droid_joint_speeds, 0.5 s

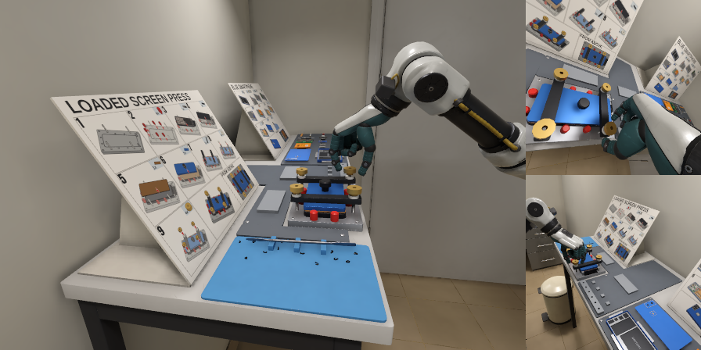R joints 36 18 96 -5 -96 31, 561 -403 65, 0 -3 -100, 78 -63 2, 23, tips 15 21 124, 15 73 125, 6 43 73, -10 40 63, -21 39 59. Torso joints 273. Base. Camera 719 171 240, 5 -95 -31, -100 -4 -6

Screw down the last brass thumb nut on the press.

[-0.09, 0.03, 0.16, 0.05, -0.07, 0.05, 0.76, 0.000, 0.000, 0.000, 0.000, 0.000, 0.000, 0.000, 0.000, 0.000, 0.000, 0.000, 0.003, 0.000, -0.002, 0.001, 0.000, 0.000, 0.000, 0.000]
